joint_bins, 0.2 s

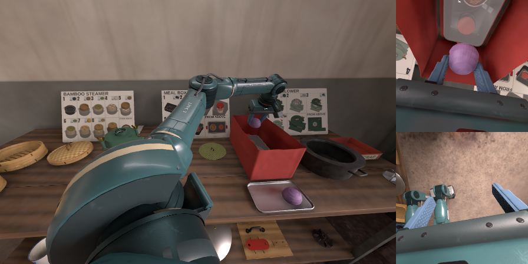R joints -7 112 15 115 113 -87 29, 356 -385 175, 0 0 -100, 0 -100 0, 110. L joints 114 49 -119 60 85 -83 -104, 587 512 165, 16 38 -91, -92 39 0, 48. Torso joints 278. Base. Head 65 30. Camera 67 82 451, 36 79 -50, 91 -42 0

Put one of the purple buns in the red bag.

128 128 128 128 128 128 128 255 120 130 123 134 127 140 135 112 127 128 128 128 128 128
